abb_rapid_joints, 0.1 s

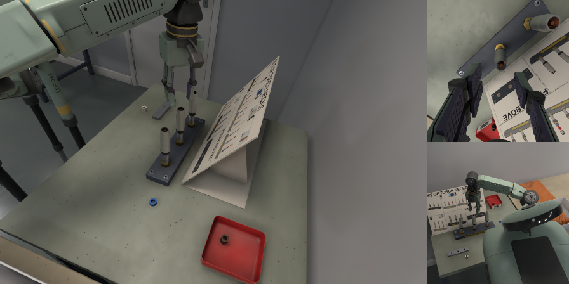R joints 31 117 -70 98 -60 104 106, 632 189 214, 0 0 -100, 52 86 0, 42. Torso joints 618. Base. Camera 899 -192 526, -26 65 -71, 86 49 14
MoveAbsJ [31.3,116.5,-70.3,98.0,-59.9,103.8,106.2], vmax, fine, tool0;
g_MoveTo 42.1;
Set_torso [617.7];
Set_base [0.0,0.0,0.0];

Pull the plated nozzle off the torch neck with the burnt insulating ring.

MoveAbsJ [30.6,115.6,-70.9,99.1,-60.9,102.9,104.6], vmax, fine, tool0;
Set_base [-0.1,0.0,0.0];
